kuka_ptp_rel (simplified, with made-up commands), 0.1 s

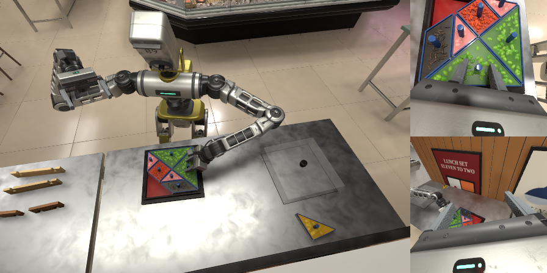R joints 74 64 -5 130 -80 79 16, 342 -193 1307, 72 64 -26, 69 -69 20, 110. L joints 77 64 -88 123 -78 51 -36, 366 111 919, 4 -64 -76, -100 -6 0, 44. Torso joints 387. Base. Camera 800 246 1782, -58 -6 -81, -9 100 -1

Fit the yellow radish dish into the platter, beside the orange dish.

R: PTP_REL {A1 0.02, A2 -0.02, A3 -0.05, A4 0.01, A5 -0.04, A6 0.00, A7 0.02}
L: PTP_REL {A1 0.86, A2 1.13, A3 1.03, A4 0.20, A5 1.44, A6 1.30, A7 -0.12}
